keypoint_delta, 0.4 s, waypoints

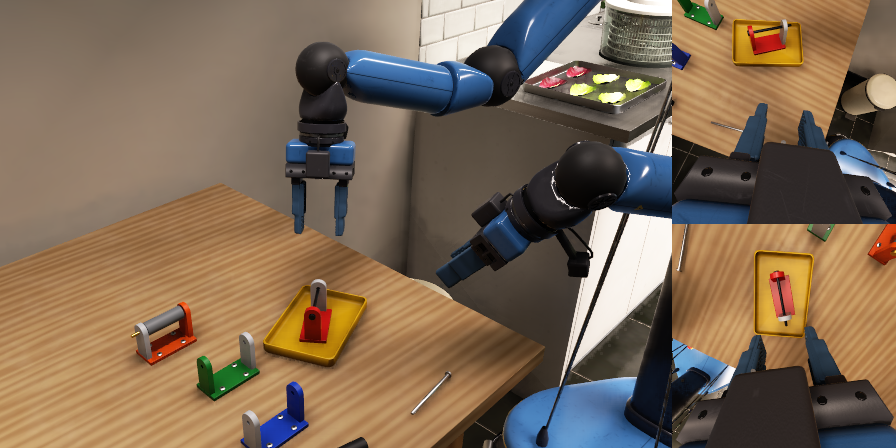R -24 498 889, -3 97 -25, -99 0 10, 49. L 161 500 780, -56 76 34, 52 0 85, 40. Camera 649, 0 49 87, 100 0 0

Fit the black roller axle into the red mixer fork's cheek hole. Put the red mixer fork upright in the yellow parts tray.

done
